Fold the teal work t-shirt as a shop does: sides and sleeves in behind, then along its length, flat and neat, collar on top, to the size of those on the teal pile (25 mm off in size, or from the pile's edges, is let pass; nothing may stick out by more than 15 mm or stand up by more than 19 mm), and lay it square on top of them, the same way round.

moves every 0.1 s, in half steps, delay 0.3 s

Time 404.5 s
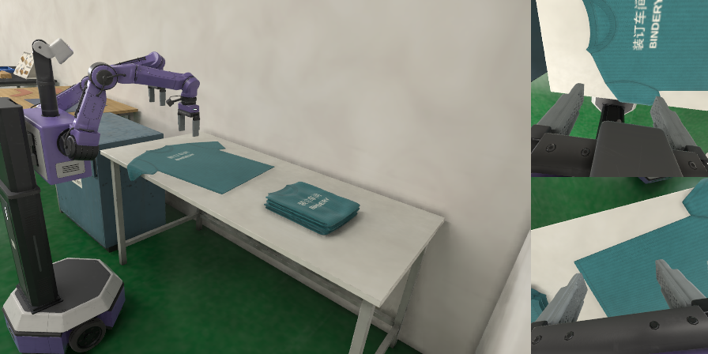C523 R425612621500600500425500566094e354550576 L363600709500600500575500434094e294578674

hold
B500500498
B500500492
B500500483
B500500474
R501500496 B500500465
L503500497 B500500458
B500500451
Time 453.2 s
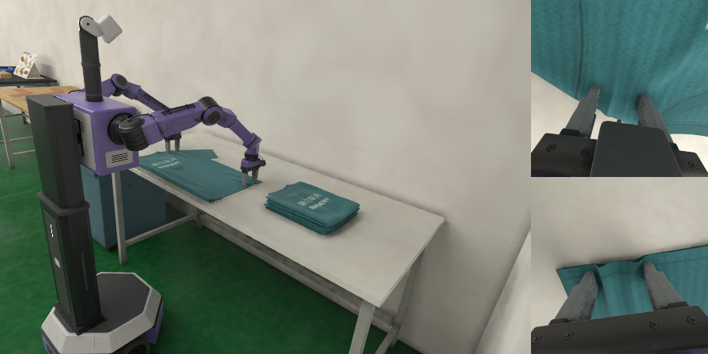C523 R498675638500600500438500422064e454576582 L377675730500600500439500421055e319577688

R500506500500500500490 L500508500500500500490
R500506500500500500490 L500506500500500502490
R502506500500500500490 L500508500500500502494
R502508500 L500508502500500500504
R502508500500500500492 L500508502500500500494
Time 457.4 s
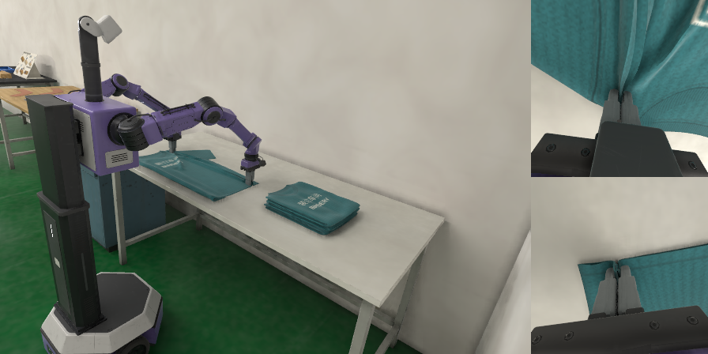C523 R498675638500600501438501421007e454576581 L377675729500600500439500421006e320577688

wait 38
R500500500498498501500 L498500500
R499492498 L498492500
R499482496 L497484497
R498472493 L495474497
R496466493 L493466494500498500500
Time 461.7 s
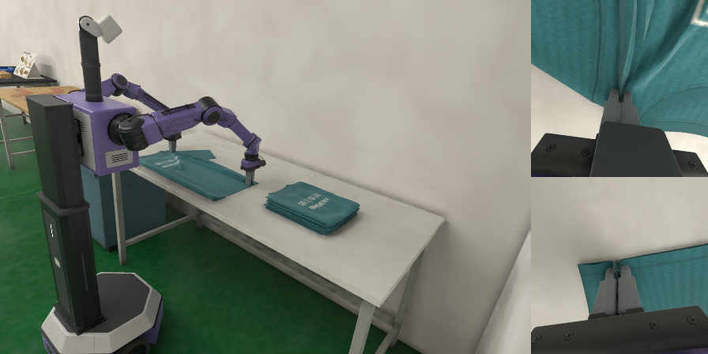C523 R498675638500600500439500421007e454575581 L377675729500600500439500421005e319576688

R496462493 L494462492
R494462492 L494460492
R494460490 L492460492
R491458487 L490458489
R489456485 L489456487
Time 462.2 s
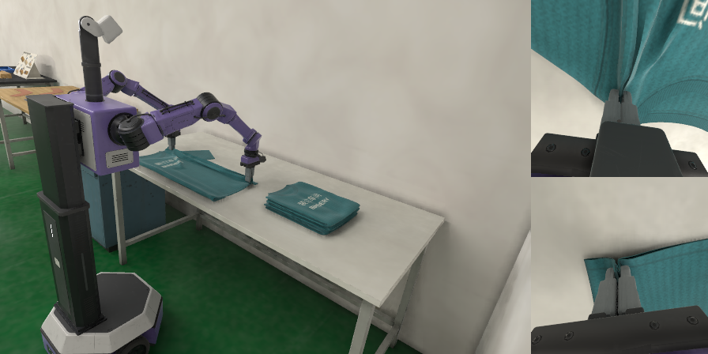C523 R497668636500600500439500421007e453570579 L376668728500600500439500421005e317571687

R488454483 L485454484
R486452480 L486454482
R485452478 L484452482
R483450477 L483450479
R482448475 L481448477
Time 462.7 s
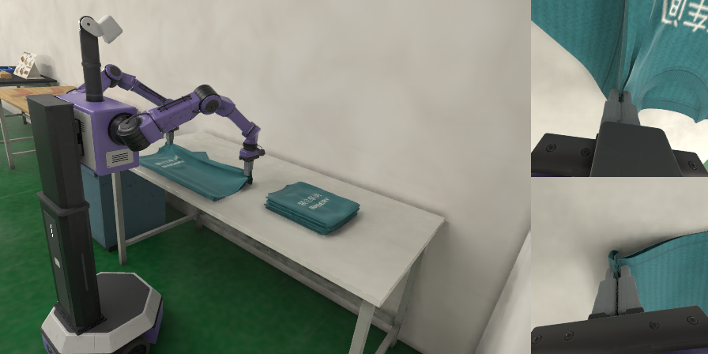C523 R495659633500600500439500421007e452562575 L374659726500600500439500420005e312564685

R480448474 L480448474
R478448472 L480448472e462470486
R478448472 L478448472e460470486
R477446469 L478448472498502500500
R475446469 L476446471
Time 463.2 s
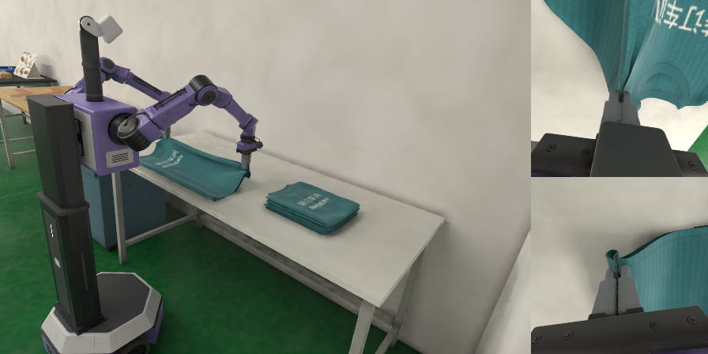C523 R491649628500600500439500421007e449552568 L370649721500600500439500421005e306556682

R475448467 L475448469
R473448466 L473448466
R473448466 L471448466
R472450464 L471450466
R472452464 L472452464
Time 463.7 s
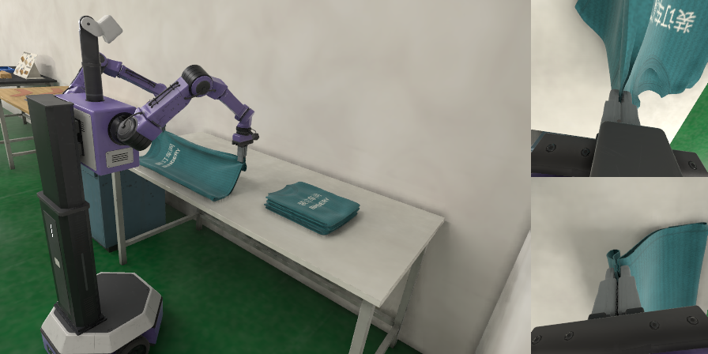C523 R486638622500600500439500421007e445543560 L365638715501600500439500421005e297550678

R470452464 L472454464
R471454462 L471454462500500502500
R471454460 L471454462
R471456460 L471456462
R471458460 L471460462
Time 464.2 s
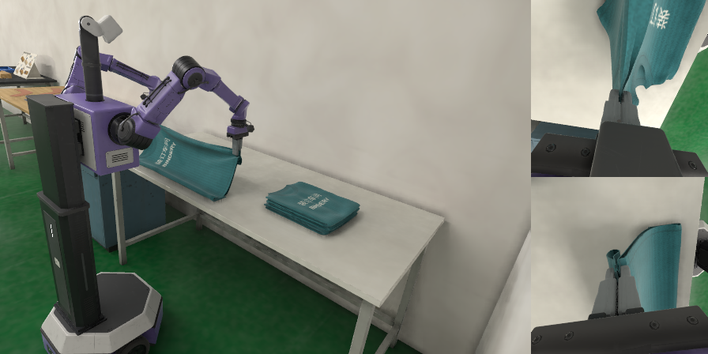C523 R480628615500600500439500421007e439536551 L359628708501600500439500421005e288544672

R469464461 L469464461
R466470463498500501500e482492450 L470468464
R465482466495500505500e540538413 L473476466
R476484471498500501500e586582388 L478482472
R487486476500500498500e588592396 L484486475
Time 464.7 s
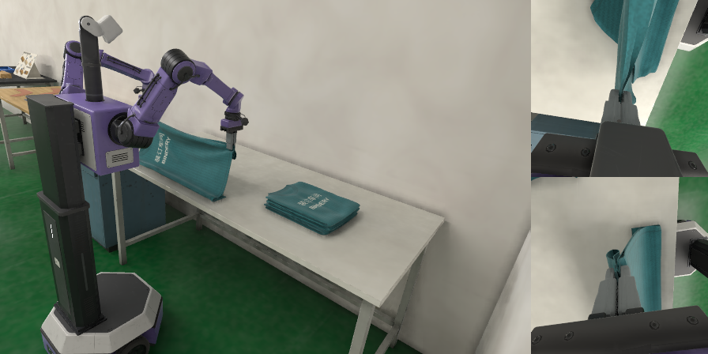C523 R473620607500600500439500421007e433532541 L353620700500600500439500421005e280541666

R492484475e569588414 L484486475e471506493
R485484471500502498500e555590427 L478486472e455526505
R475484469e550592434 L473488468e441550520
R473484468e541590444 L471488468e438562526
R475488467e532582454 L473488468e444566527
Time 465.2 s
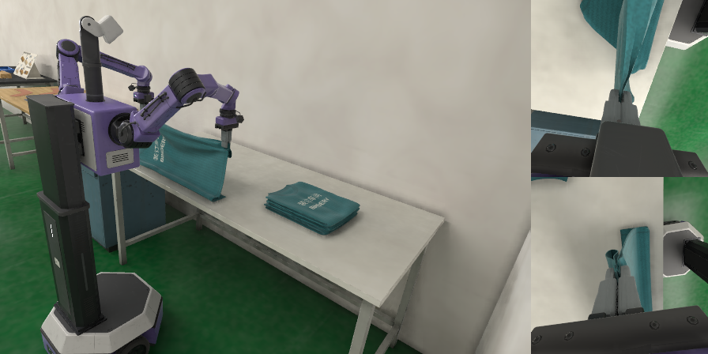C523 R469617601499600500439499421007e447548521 L349616694500600500439500421005e273541663

R477490467500500500500e524574463 L475490469e453562523
R477492469e518564469 L476492471e460556519
R476494471e513556474 L478494472e467550514
R478494474e509550480 L480494474e472544512
R480496474e508544484 L481496477e477540509
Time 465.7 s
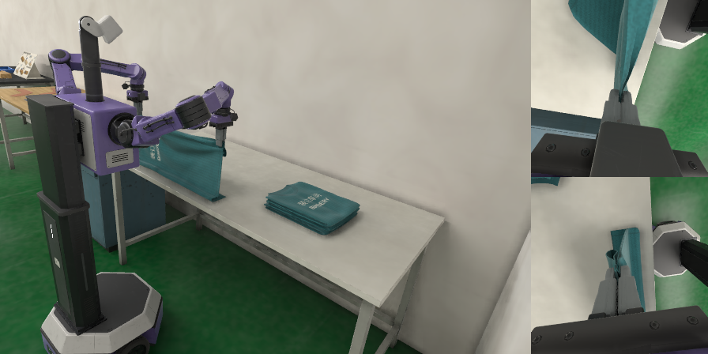C523 R464614594500600500438500421007e454565511 L343614687500600500439500421005e262554668

R485498480e505534487 L486498482e482530506
L490498489
hold
hold
hold
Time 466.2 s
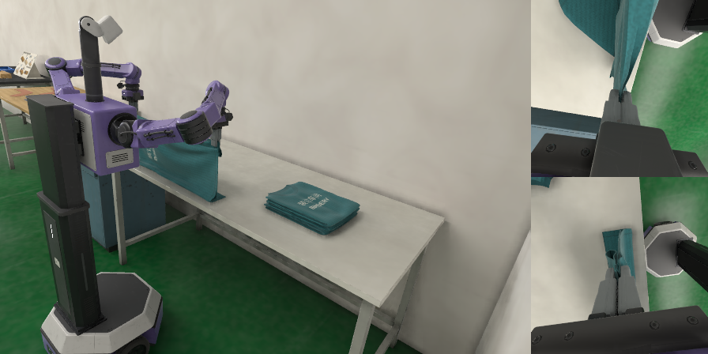C523 R460613589500600500438500421007e455574507 L340613683500600499439500421005e257562670

L500500500
hold
hold
hold
hold
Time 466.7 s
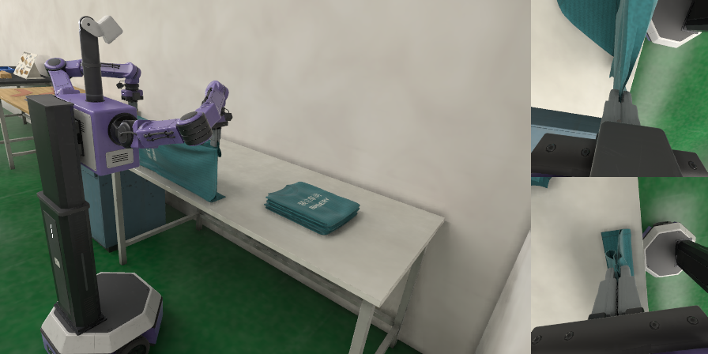C523 R460613589500600500439499421007e455574507 L340613683500600499439499421005e257562670

hold
hold
hold
hold
hold
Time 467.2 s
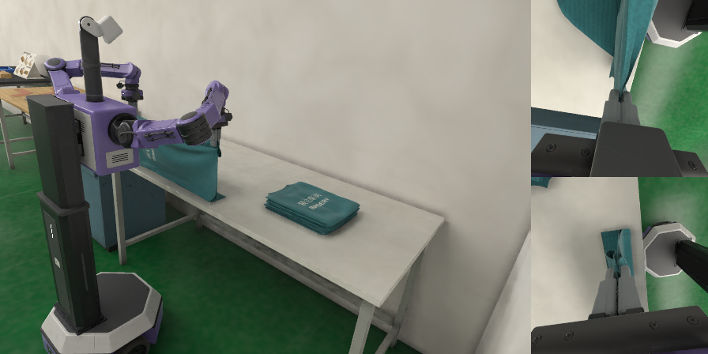C523 R460613589500600500439499421007e455574507 L340613683500600499439499421005e257562670

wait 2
R503504505 L503504505
R508508510498500500500e505496512 L508508508e510502511
R513512516498500501500e508494517 L511512513500500502500e515504516
R514514518e510494519 L512514517e516506517
R516516518498500501500e508494518 L514516520498500501500e518506517
R516516518498500501500e509494521 L514516520498500501500e518506517
R516518518e509496523 L515518520498500501500e520506518
R517520521498500501500e511496523 L515520520498500501500e520506518
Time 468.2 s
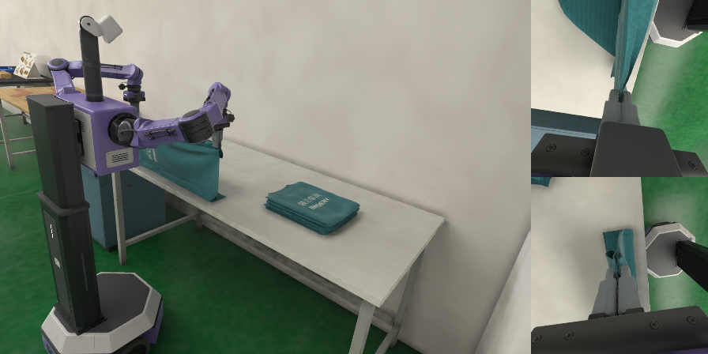C523 R462615592499600498438498421007e457573510 L342616685499600499439498421005e260563672

R517522523 L517522521498500501500e523504516
R519524523498500501500 L517524521498500501500
R517526523 L519526523498500501500
R519528523498500501500 L518528525
R518532525 L518530525498500501500
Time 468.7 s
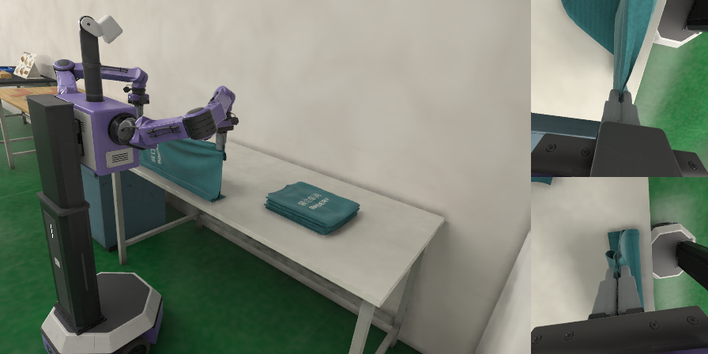C523 R466620597498600496439495421007e459571515 L345620690497600496439496421005e264563676

R520534526500500502500 L518532525
R520534526500500502500 L519536523498500501500
R520536526498500501500 L521536524
R520538526498500501500 L520538526500500502500
R520540526 L520540526498500501500
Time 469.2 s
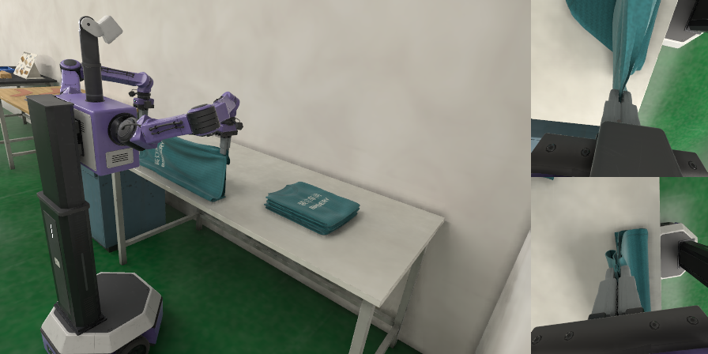C523 R470626602496600495439493421007e460569522 L349627695496600495439493421005e270563679

R522540526500500502500 L520542528
R522542526 L520542526498500501500
R522544526498500501500 L520542526
R522544526 L520544528
R522544528498500501500 L522544528500500502500
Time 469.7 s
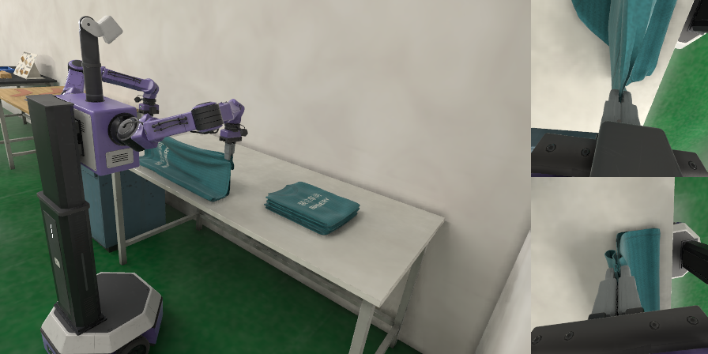C523 R474635607495600493439491421007e462569529 L354635700495600493439491421005e277564682

R522542528 L522544528
R523542531 L522542528498500501500
R524542529500500500500 L522542528
R524542529 L521540530
R523542531498500501500 L523542531500500500500
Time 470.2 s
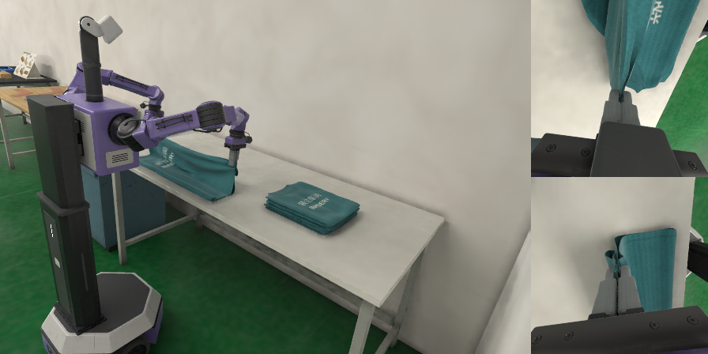C523 R479644613493599491439489422007e464570538 L358644706493599492439489421005e285566685

R523540531 L523542531500500502500
R523540531 L522542528498500501500
R522540528 L522540528
R522540528500500502500 L520538528
R522538528 L520538526500500502500
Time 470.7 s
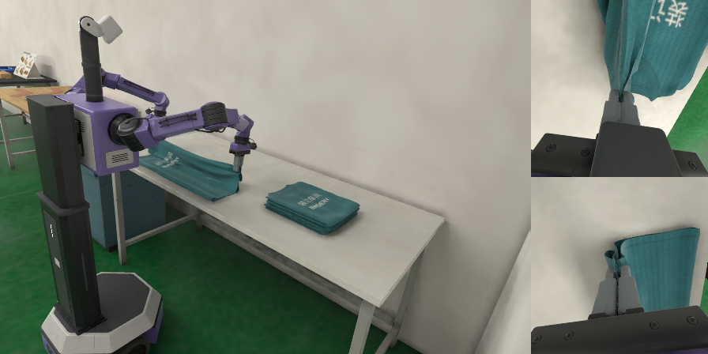C523 R484652619492599490439487422007e465573548 L363653712492599490439488422005e294569688

R522538528 L520536526
R522536528498498500500 L522536526
R520534526 L520534526
R520532526 L520532526500500500500
R518530525500500500500 L518532525
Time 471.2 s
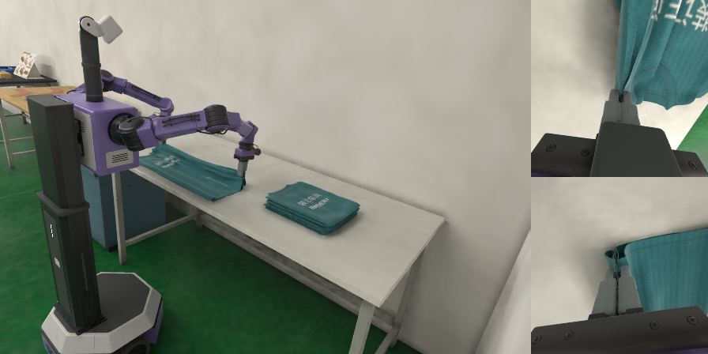C523 R488661625491599489439486422007e464577558 L367661718491599489439486422005e302574690

R519530523 L518530525
R519528523 L519528523
R519526523 L517526523
R517524523 L517524521
R517522521 L517522521
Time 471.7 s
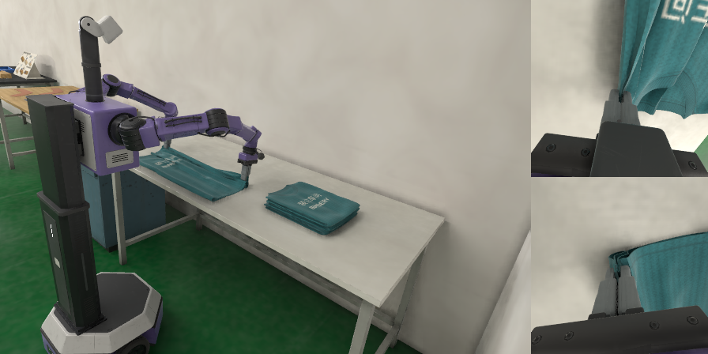C523 R492667630491599488440485422007e463583566 L371667723491599489439486422005e310579690

R517520521 L516520518
R518516519 L515516520
R516514518 L515512520500500500500
R514510518 L514510518
R512506517 L513508516
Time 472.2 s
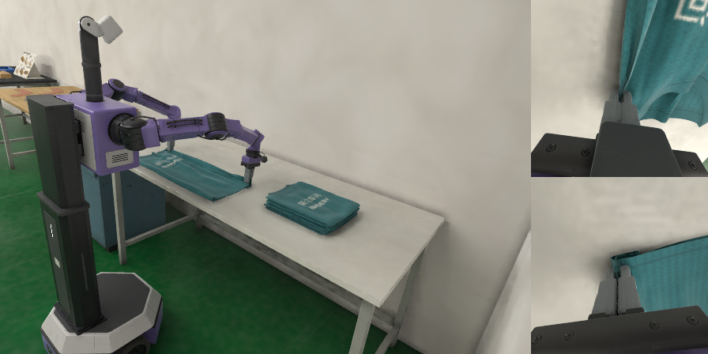C523 R496672635491599488440485422007e461588573 L375672727491599489439486422005e316584690

R507504512 L507504512
hold
R501502502
L500500500
hold
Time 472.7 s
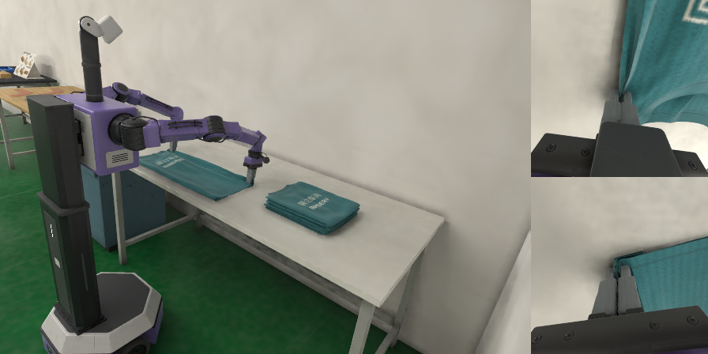C523 R498673638491599488440485422007e459592578 L377673730491599489439486422005e320588689

hold
R502502500500500500503 L500500500500500500514
L500500500500500500505
R502500500500500500511 L502498500
R500498500 L501496502500500500507
R500496500500500500513 L502496500500500500524
R500494502 L501496502
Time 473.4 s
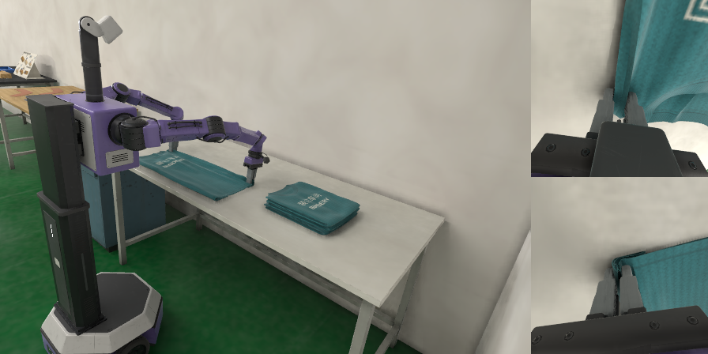C523 R499673638491599488440485422021e459592578 L377673730491599489439486422010e320588689

R501494502500500500511 L501496502500500500511
R501492502 L501494502
R501490502500500500508 L502490500500500500508
R503484503502500499500 L503484503e494500500
R505478503503500497506e505488489 L503476505503500497506e489492503
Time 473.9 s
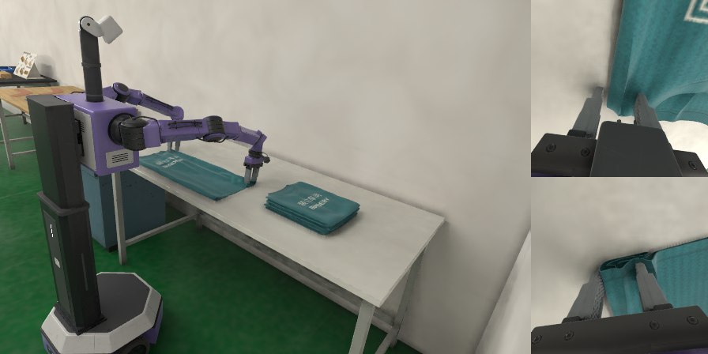C523 R499672638491599488440485422045e458592579 L378673731491599489440486422045e320588689

R505468503505500495500 L503470505505500495500
R503462505508500494503 L503462505508500494503
R501452504510500492500 L503452503510500492500
R500446500510500492500 L500444500510500492500
R497436497512500493500 L497436497510500492500
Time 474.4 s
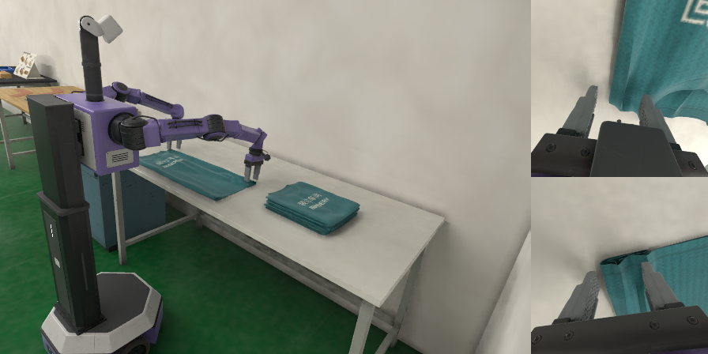C523 R500668639493599490439488421062e460589576 L378669732493599491439488421062e318585690

R495432495512500493500 L495434495510500492500
R497450495508500494500 L495450495508500494500
R499472498505500497503 L499472498505500495503
hold
R500498500500500500500 L500500500500500500500
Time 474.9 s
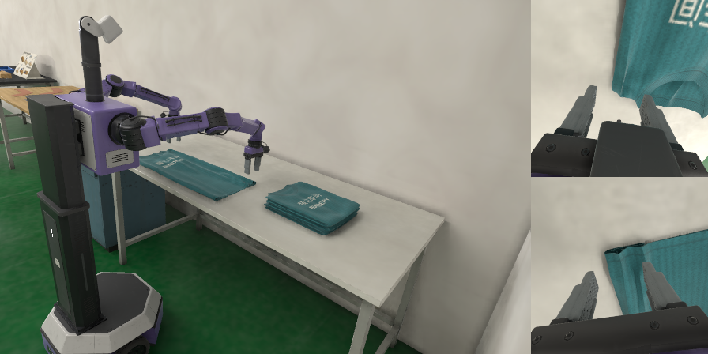C523 R499656639499600498439498421062e462579567 L378657731499600498439498421062e311576689

R500500500 L500500500
hold
hold
L500500500
hold
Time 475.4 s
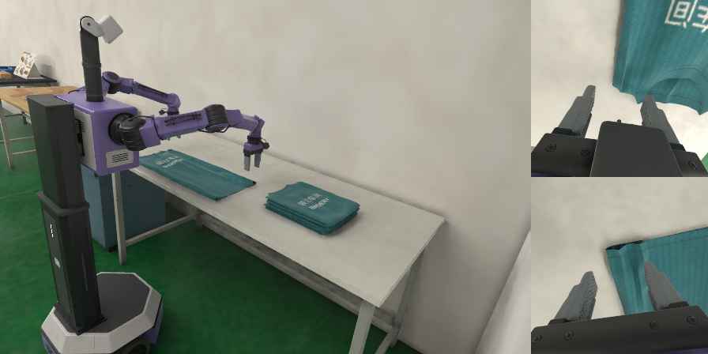C523 R499654639500600499439499421065e462578567 L378654731500600500439500421065e310575689

hold
hold
hold
R493498504500506500500 L501498490500494500500
R486498507500512500500 L502498478500490500500
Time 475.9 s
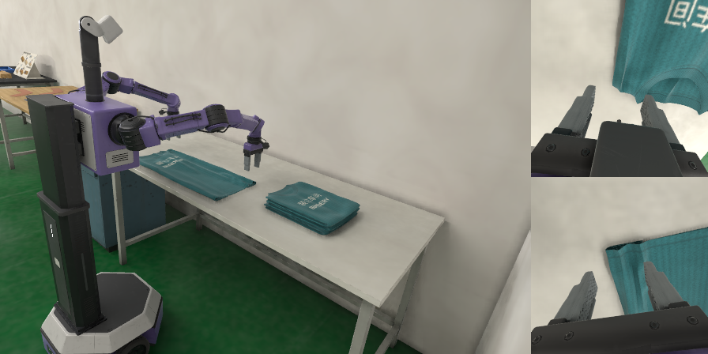C523 R499654639500600499439499421065e462578567 L378654731500600500439500421065e310575689

R481498512500516500500 L502498468500484500500e486490499
R476498513500520500500 L502498459500482500500
R474498514500522500500 L503498455500480500500
R469498517500526500500e497494505 L504498450500478500500
R468498519500528500500 L505496446500476500500
R466496520500528500500 L506496442500474500500
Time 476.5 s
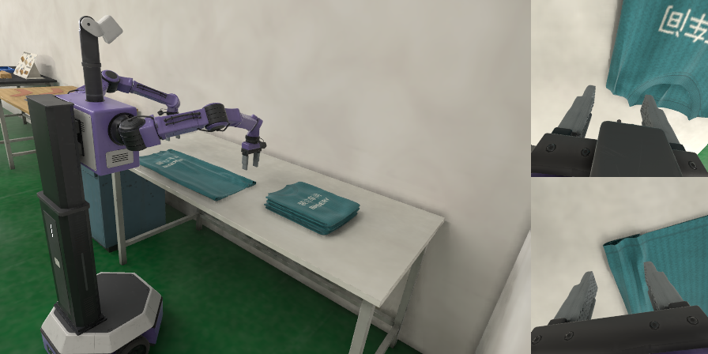C523 R496654641500600499432499427065e461577568 L379654726500600500446500416065e308572689

R462498521500530500500 L507496438500472500500
R459498523502532500500 L508498434500470500500
R458498527502534500500 L509498430498468500500
R456498526500536500503 L510498428498466500503
R453498529500536500500 L513498425500464500500e510474486
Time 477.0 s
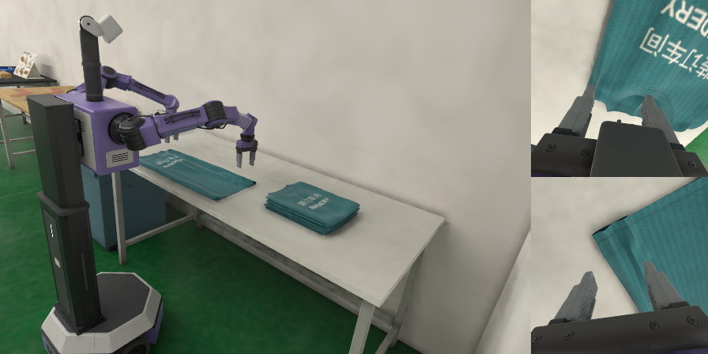C523 R489654645500600499418499442065e460575570 L380654714500600500462500407065e307566687

R451498531500538500500 L513500423500464502500e515472483
R451500531500538500500 L516498420500464500500
R451500531500540500500 L518500420498462500500
R448498534500540500500 L521500419498462500500
R448498534500540500500 L521500419500462500500
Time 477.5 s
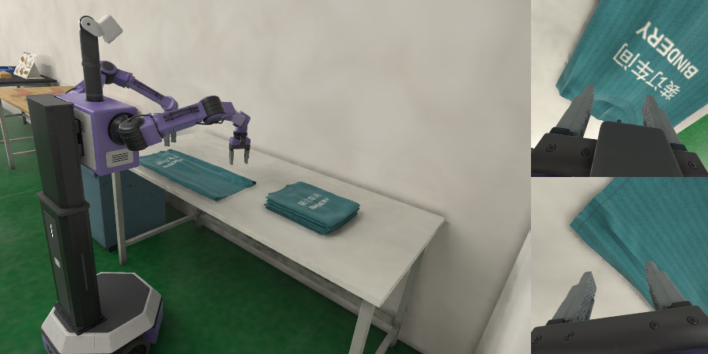C523 R480653651500600500406500465068e456571575 L382653699500600500487500401068e309560683

R448500536502538500500 L521500417500462500500
R448502536502538500500e476494531 L523500417500460500500e541470469
R448504536500538500500e475498533 L525504418498460500500
R448506536500538500500 L527506418498460500500
R447510538500538500500 L527510418498462500500
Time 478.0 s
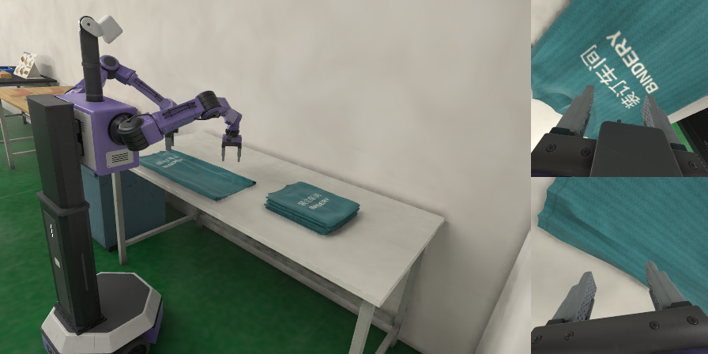C523 R469653658500600500400500493068e451569582 L386653682500600501514501401068e316553677

R448512536500536500500 L528512421500462500500
R449514537500534500500 L528514421500464500500
R450516535502534500503 L530516423500464500503
R452518535502532500500 L529516427498466500500e552494457
R454518536502532500500 L530516431498466500500e550498459
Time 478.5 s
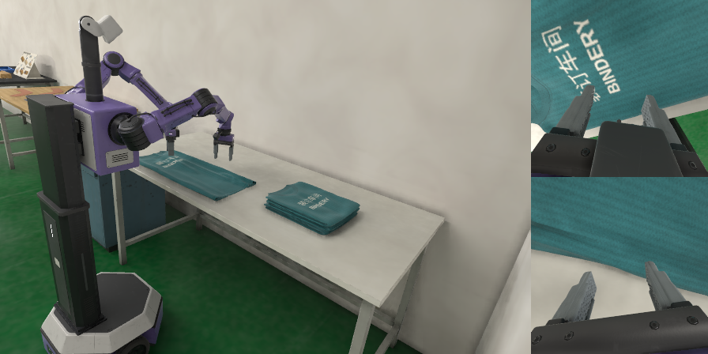C523 R458655666500600500402500520068e445569590 L392655665500600500541500409068e327548669

R456516534500528500500 L527518435500468500500e547500460
R457518532500528500500 L528518437500470500500
R460518529500524500500 L525518440500472500500
R462516528500524500500 L526516445500474500500
R467516525500522500500 L523514448500476498500
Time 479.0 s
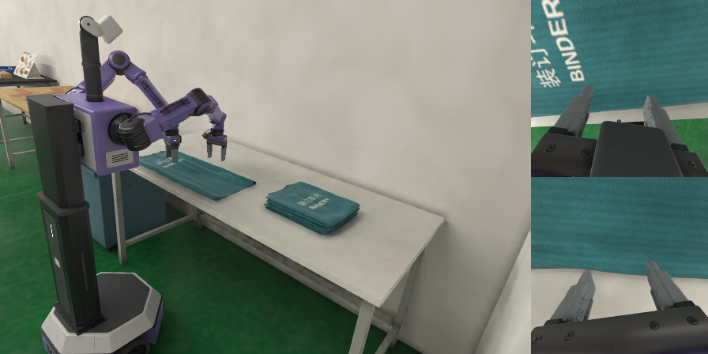C523 R449659673500600500409500542071e438571597 L398659651500600500562500422071e338547659

R469514523500520500500 L522514452499478498500
R472514522502516500500 L521514458499480498500
R474510520502514499500 L518512463498482500500
L512508476
R490504508500506500500
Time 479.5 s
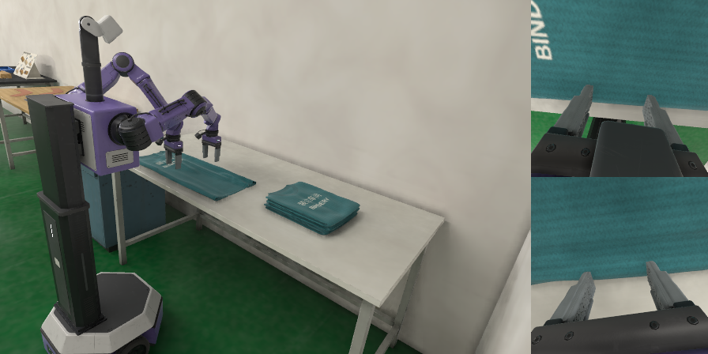C523 R442662678500600500417500556071e433575602 L403662640500600500575500434071e346547651

hold
hold
hold
hold
R497510503 L495510503
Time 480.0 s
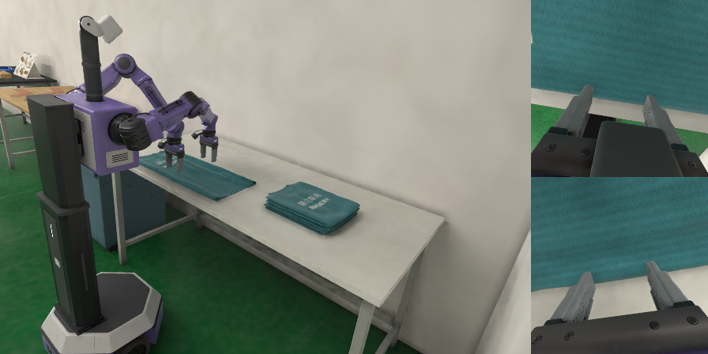C523 R439663681500600500421500561071e431576604 L405663636500600500580500439071e348548649

R496522507 L492522506
R494532507 L492532506
R497534505 L495534503
R498526501 L498524501
L500514500
hold
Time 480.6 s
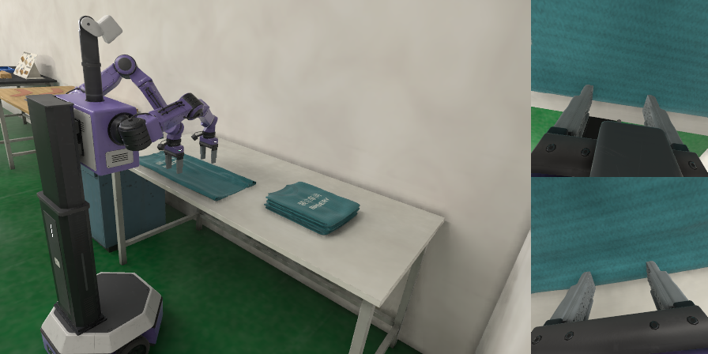C523 R438667681500600500421500561071e430579605 L404667637500600499580500439071e349550649

R500500500
hold
hold
hold
R500504500 L500504500
R500508500 L500508500
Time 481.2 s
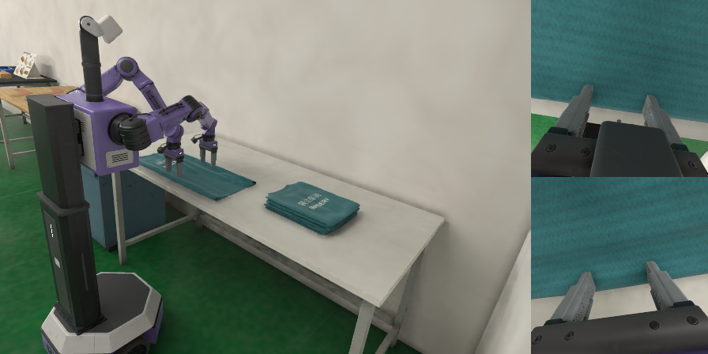C523 R438669682500600500421500561071e430580605 L404669637500600500579500439071e350551649

R500514500 L500514500
R500514500 L500514500
R500514500500500500497 L500514500
R500512500 L500514500
R500512500 L498512500
R500512500 L498510500502500500497
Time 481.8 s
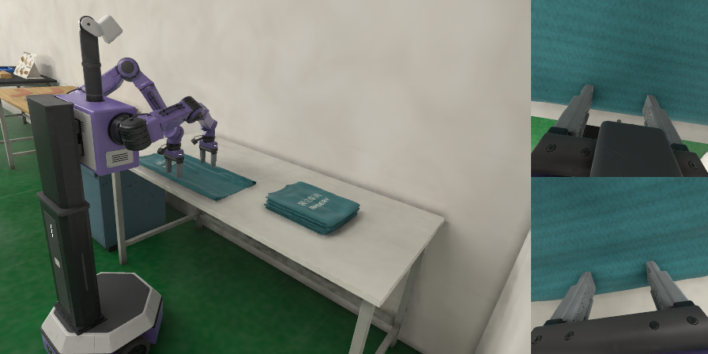C523 R438671682500600500421500561071e430582606 L404671637500600500580500439071e351552649

R500510500 L500510500502500500496e503508505
R500510500 L500510500e501510511
R500510500500500500503 L500508500500500500503e500512516
R500510500 L500508500e500510515
Re505506497 L500508500e499510512
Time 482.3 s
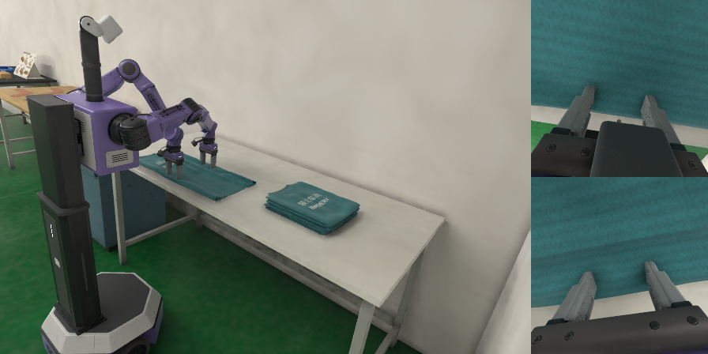C523 R438674682500600500421500561068e429583606 L404674637500600500580500439067e352554649

hold
R500500500 L500500500
hold
hold
hold
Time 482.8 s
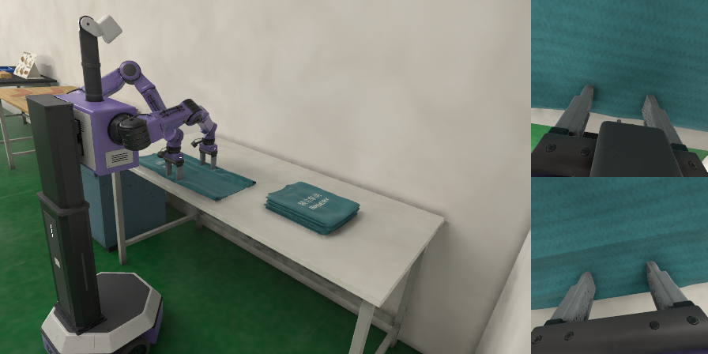C523 R438675682500600500421500561071e430584606 L404675637500600500580500439070e352555651

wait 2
R500502500
R500504500 L500504500
R500506500
L500506500
R500506500
hold
R500508500500500500490 L500506500500500500490
R500508500500500500490 L500506500500500500490
L500506500500500500490
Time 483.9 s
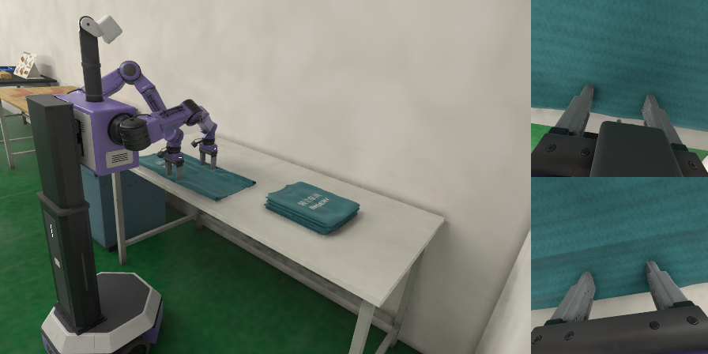C523 R438675682500600500421500561071e430585606 L404675637500600500579500439070e352555651

R500506500500500500503 L500506500500500500504
R500508500500500500493 L500506500500500500495
R500508498500500500490 L500508500500500500490
hold
R500508498498500500503 L500506500498500500503
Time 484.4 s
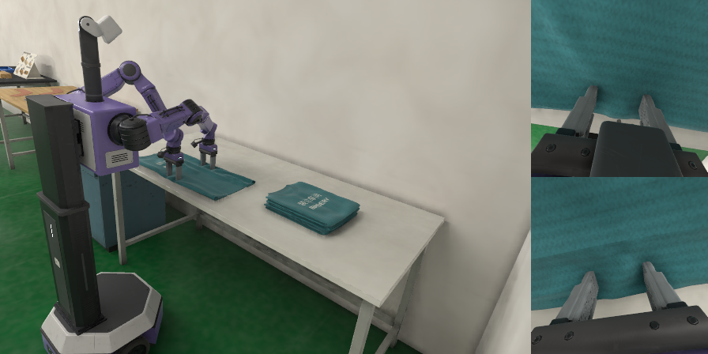C523 R438675682500600501421500561064e430584606 L404675637500600501580500439064e352555651

R500508500498500500493 L500506500498500501493
R500508500498500500490 L500506500500500502490
hold
R502508500500500500503 L500506500500500500500
R502508500500500500493 L500506500500500500493
